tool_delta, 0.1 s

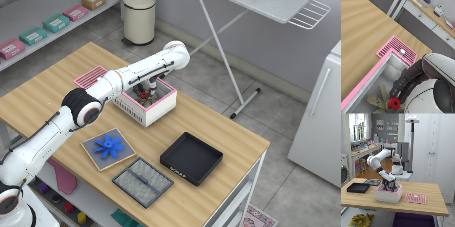R -39 1249 1332, 1 100 0, -78 1 63, 19, tips 19 45 177, 34 87 178, 9 85 178, -14 60 80, -31 59 72. Base. Camera 1318, 4 71 70, 100 -6 0

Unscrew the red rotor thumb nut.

R502500500500501519503t501500500i500502500m500503500r500500500l501500500 B500500500
